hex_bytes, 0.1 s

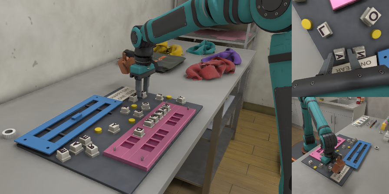R 0 406 980, 0 100 0, -56 0 -83, 39. Camera 437, 1 40 92, 100 -4 0

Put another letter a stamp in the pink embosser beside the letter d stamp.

8067F8804800800800FFF
